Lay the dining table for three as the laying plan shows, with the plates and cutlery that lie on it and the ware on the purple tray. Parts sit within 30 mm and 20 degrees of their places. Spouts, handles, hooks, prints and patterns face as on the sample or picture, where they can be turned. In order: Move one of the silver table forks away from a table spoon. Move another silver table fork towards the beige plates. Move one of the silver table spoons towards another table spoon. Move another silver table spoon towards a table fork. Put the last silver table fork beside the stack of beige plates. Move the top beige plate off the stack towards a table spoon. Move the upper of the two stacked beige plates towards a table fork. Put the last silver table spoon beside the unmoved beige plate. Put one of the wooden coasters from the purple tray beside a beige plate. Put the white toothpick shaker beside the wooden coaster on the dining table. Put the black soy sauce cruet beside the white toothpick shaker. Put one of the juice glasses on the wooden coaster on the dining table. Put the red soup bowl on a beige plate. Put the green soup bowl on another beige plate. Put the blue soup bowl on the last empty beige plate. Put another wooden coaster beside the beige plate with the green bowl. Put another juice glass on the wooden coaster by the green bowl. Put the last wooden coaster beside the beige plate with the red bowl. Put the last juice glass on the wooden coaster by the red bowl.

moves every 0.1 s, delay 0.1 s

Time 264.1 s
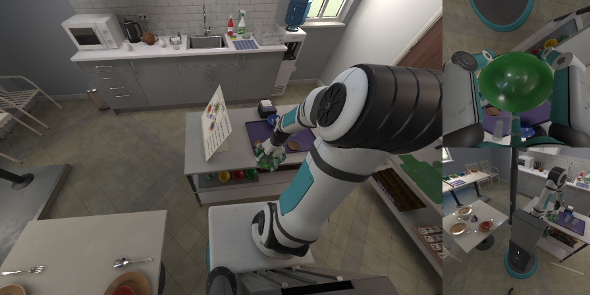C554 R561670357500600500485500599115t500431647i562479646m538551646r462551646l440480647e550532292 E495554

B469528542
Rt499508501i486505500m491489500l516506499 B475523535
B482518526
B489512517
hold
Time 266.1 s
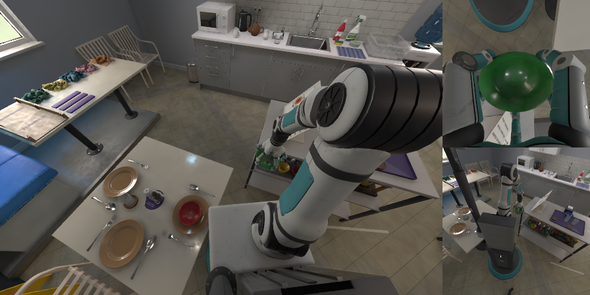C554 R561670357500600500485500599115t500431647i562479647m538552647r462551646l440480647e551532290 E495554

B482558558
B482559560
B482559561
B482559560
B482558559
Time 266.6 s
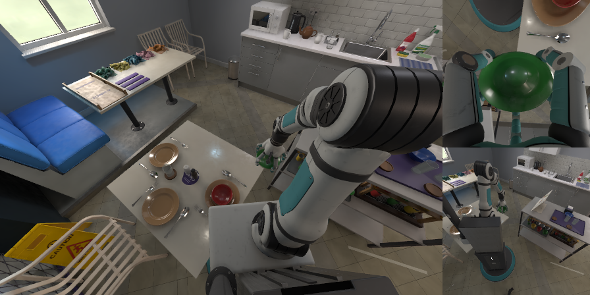C554 R561670357500600500485500599115t500431647i562479647m538552647r462551646l440480647e551532290 E495554

B482558559
B483557558
B484555556
B484553554
B485551552
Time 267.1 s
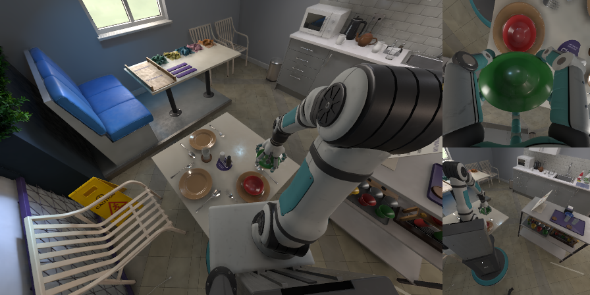C554 R561670357500600500485500599115t500431647i562479647m538552647r462551646l440480647e547532290 E495554

B486548549
B487544546
B488541542
B489537538
B491533534
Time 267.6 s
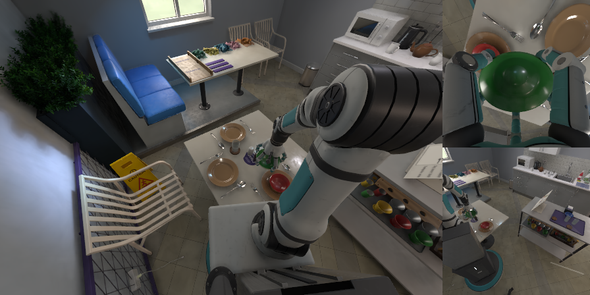C554 R561670357500600500485500599115t500431647i562479647m538552647r462551646l440480647e550532291 E495554

B492529529
B493525524
B495520520
B497515515
B498510510
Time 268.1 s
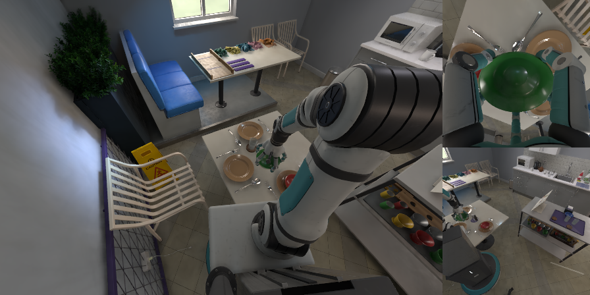C554 R561670357500600500485500599115t500431647i562479647m538552647r462551646l440480647e549532290 E495554

hold
hold
hold
hold
hold
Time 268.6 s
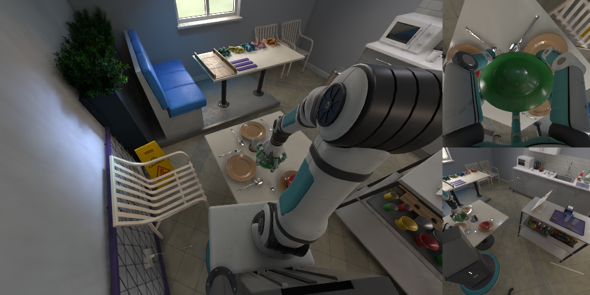C554 R561670357499600500485500599115t500431647i562479647m538552647r462551646l440480647e547532290 E495554

R494507504
R487517510
R480526516
R475531519
R472534520
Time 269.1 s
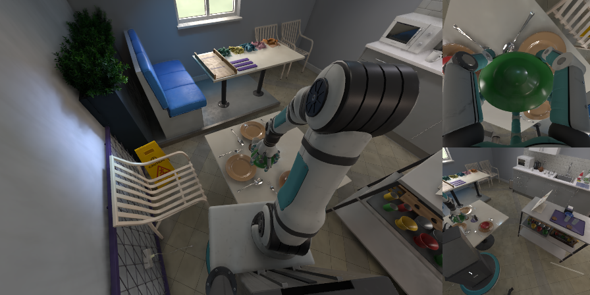C554 R554679362500600500485500599115t500431647i562479647m538552647r462551646l440480647e547535299 E495554

R472535520
R473535521
R473534520
R474535519501501500500
R477536517
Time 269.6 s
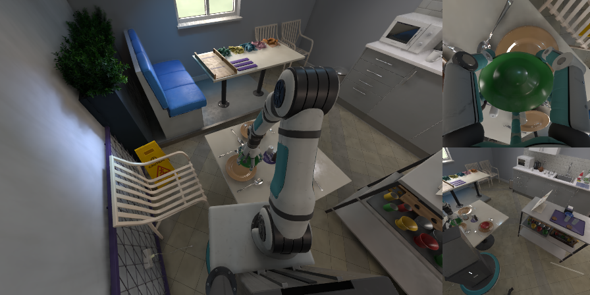C554 R540697373500600500485500599115t500431647i562479647m538552647r462551646l440480647e541547320 E495554

R485536511t499508500m492488500r509486500
R493535505
R498532501
R500527500
R501520499
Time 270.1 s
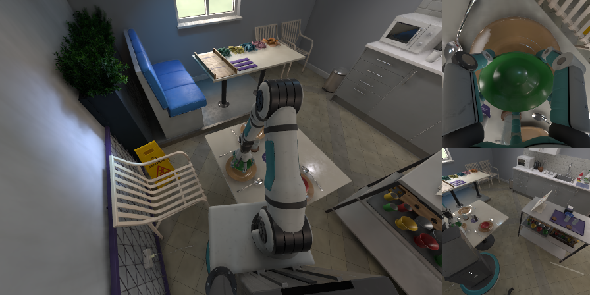C554 R532717378500600500486500599115t500432647i562479647m538552647r462551647l440480647e536562336 E495554

R501512499
R501505499
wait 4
R501499499t499504500i493502500m496494500r504493500l508503500
Rt500501500i500500501m500500501r500500501l500500501
Rt500499500i501500500m500501500r500501500l499500500
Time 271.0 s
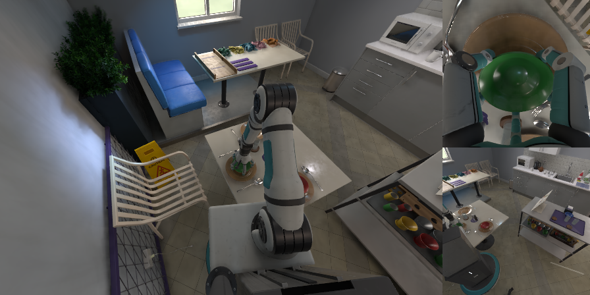C554 R532724378500600500486500599115t500431647i562479647m538552647r462551647l440480647e536567340 E495554

hold
Rt500499500i501500500m500500499r500500499l500500499
Rt500499500m501500500r499500500l499500500
Rt500495500i504498500m503504500r497504500l495498500
Rt500493500i507498500m506508500r494509500l489497500
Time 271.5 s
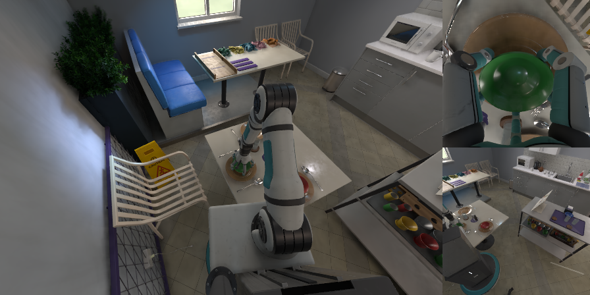C554 R533724378500600500486500599120t500429647i565478647m540554647r461553647l437479647e536567340 E495554

Rt500492500i510497500m507509500r493511500l488497500
Rm505507500
hold
hold
hold
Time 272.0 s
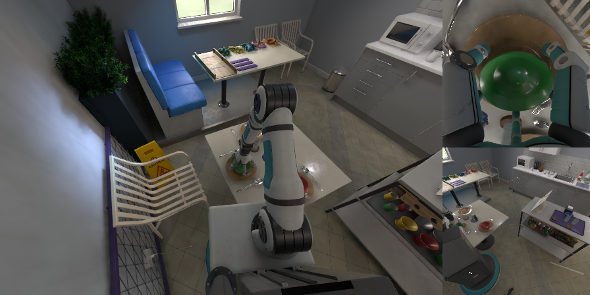C554 R533724378500600500486500599143t500420647i575475647m547564647r453564647l425476647e536567340 E495554

hold
R501493499
R501482499i501501500
R501469499t500501500
R503458498
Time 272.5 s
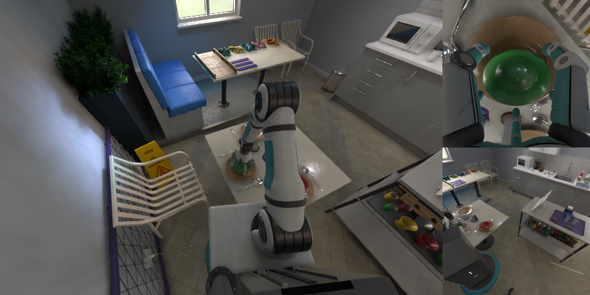C554 R533719378500600501486499599143t500420647i575475647m547564647r453564647l425476647e536564337 E495554

R509455492
R519458485
R526462480
R529465478
R529466476500500500500
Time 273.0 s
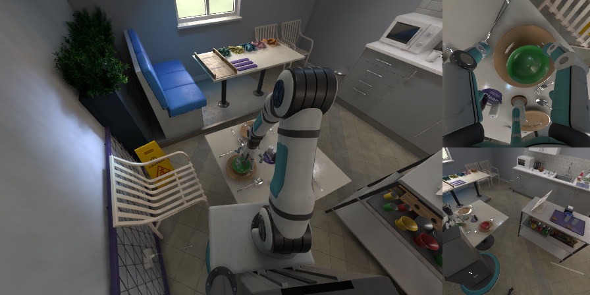C554 R541696372500600501486499599142t500421647i576476647m547564647r453564647l425476647e541547321 E495554

R530466476
R529467477
R528468477500500500500
R525472480
R519479484500501499500
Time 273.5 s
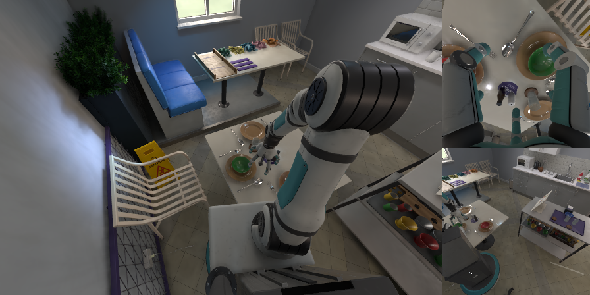C554 R555680361499600502486498599142t500421647i576476647m547564647r453564647l425476647e547535300 E495554

R512487490
R505494496500500500500
hold
hold
hold
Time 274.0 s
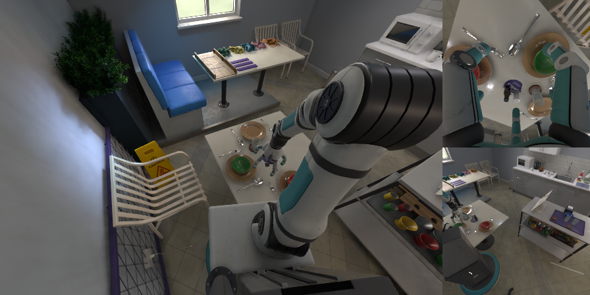C554 R561674356499600502487498599142t500421647i576476647m547564647r453564647l425476647e548533292 E495554

hold
B500498498
B502494494
B504488487
B506480479
B507473472
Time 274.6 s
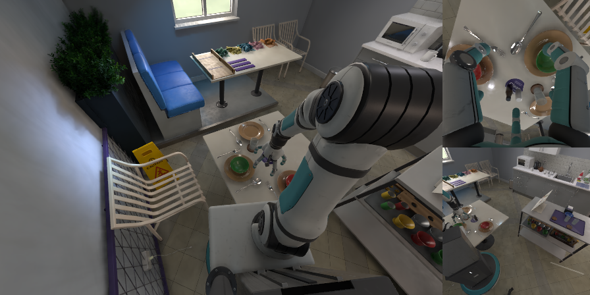C554 R561674356500600502487498599142t500421647i576476647m547564647r453564647l425476647e548532292 E495554

B508467466
B510462460
B511457454
B512452449
B513446444
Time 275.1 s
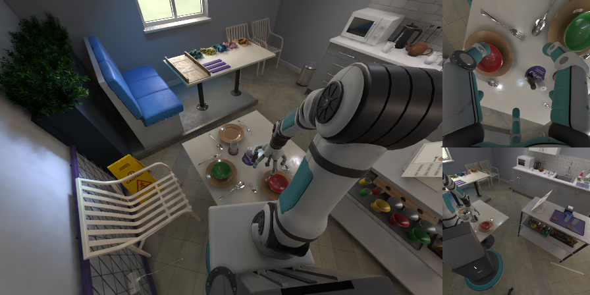C554 R561674356500600502487498599142t500421647i576476647m547564647r453564647l425476647e548533292 E495554

B514442439
B514439435
B515436432
B515433429
B516431428
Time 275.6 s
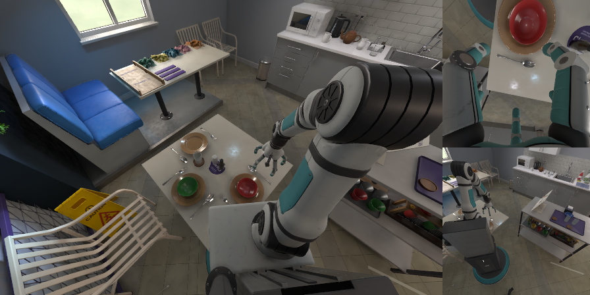C554 R561674356500600502487498599142t500421647i576476647m547564647r453564647l425476647e548533292 E495554

B516430427
B516430426
B515430426
B515431427
B515433429
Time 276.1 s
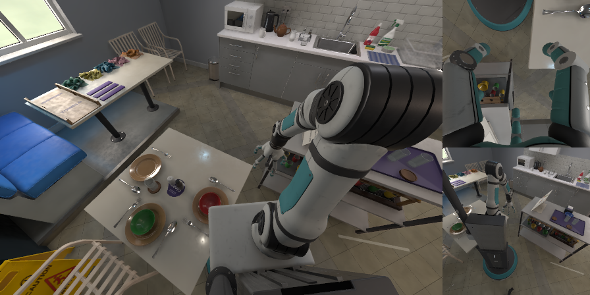C554 R561674356500600502487498599142t500421647i576476647m547564647r453564647l425476647e548533291 E495554

B515435431
B515438434
B514441437
B513445442
B512449447
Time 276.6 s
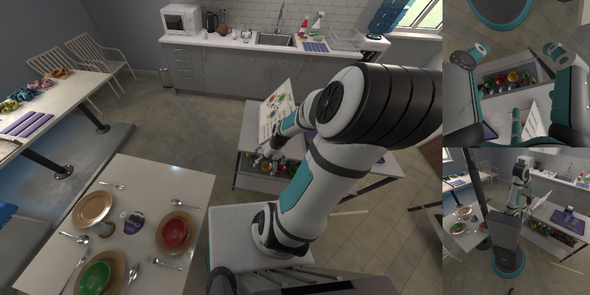C554 R561674356499600502487498599142t500421647i576476647m547564647r453564647l425476647e547533291 E495554

B511455452
B510460457
B509466463
B508472470
B506478477
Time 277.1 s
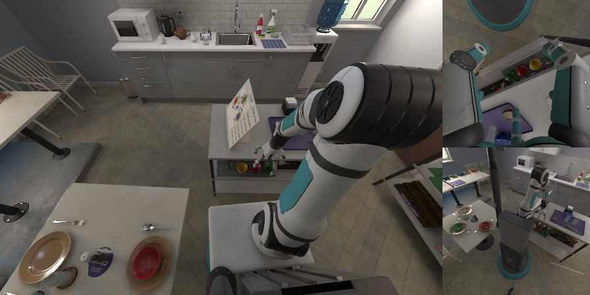C554 R561674356499600502487498599142t500421647i576476647m547564647r453564647l425476647e549533292 E495554

B504485484
B503492491
B503496496
B509494498
B520488497
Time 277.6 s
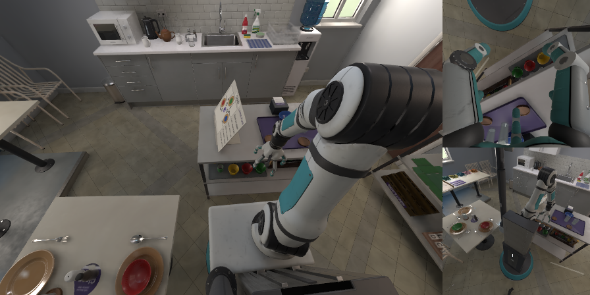C554 R560674356499600502487498599142t500421647i576476647m547564647r453564647l425476647e547533292 E495554

B532480495
B541474493
B546471492
B547471492
B544473492
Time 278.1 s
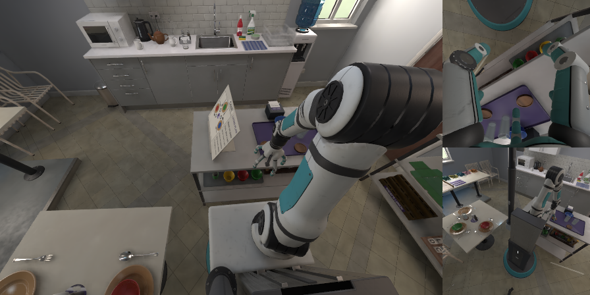C554 R561674356500600502487498599142t500421647i576476647m547564647r453564647l425476647e548533292 E495554

B538476493
B529482495
B518489497
hold
hold
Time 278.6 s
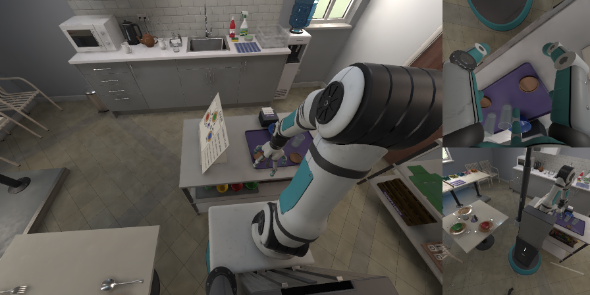C554 R560674355499600502487498599142t500421647i576476647m547564647r453564647l425476647e547533290 E495554

hold
hold
hold
hold
hold
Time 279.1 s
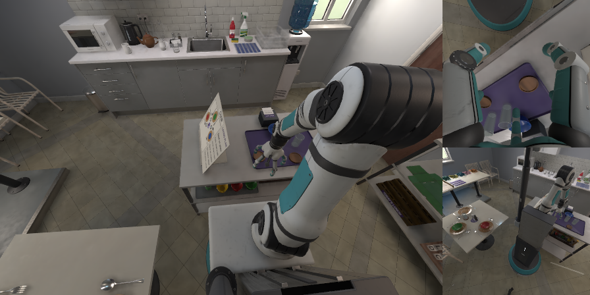C554 R561674356500600502487498599142t500421647i576476647m547564647r453564647l425476647e548533292 E495554

hold
R506499510t500502500i499500500m499499500l501500500
R512499522i498500500m498498500r501499500l502501500
R517500533t500506501i492502501m495493501r505494501l508503501
R520500540501501500500t500501500i499500500m499500500r501499500l501500500
